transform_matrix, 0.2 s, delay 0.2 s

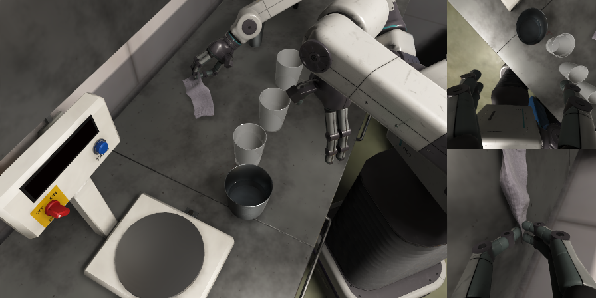R 583 -592 32, 74 0 -67, 67 0 74, 0, tips 0 -9 144, 12 9 146, -12 9 146. L 484 -78 321, 0 0 -100, 0 -100 0, 126, tips 0 75 145, 12 -74 147, -12 -74 147. Camera 798 260 854, -19 -54 -82, -94 34 0
right matrix: 0.003 0.668 0.744 0.583 1.000 -0.002 -0.002 -0.592 0.000 0.744 -0.668 0.032; gripper: 0.000; thumb: 0.000 -0.009 0.144; index: 0.012 0.009 0.146; middle: -0.012 0.009 0.146
left matrix: 1.000 0.000 -0.002 0.484 0.000 -1.000 0.001 -0.078 -0.002 -0.001 -1.000 0.321; gripper: 0.126; thumb: 0.000 0.075 0.145; index: 0.012 -0.074 0.147; middle: -0.012 -0.074 0.147

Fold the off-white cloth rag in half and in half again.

right matrix: 0.038 0.673 0.738 0.574 0.999 -0.013 -0.040 -0.595 -0.017 0.739 -0.673 0.033; thumb: 0.000 -0.002 0.141; index: 0.012 0.004 0.144; middle: -0.012 0.004 0.144
left matrix: 1.000 0.000 -0.002 0.484 0.000 -1.000 0.002 -0.078 -0.002 -0.002 -1.000 0.321
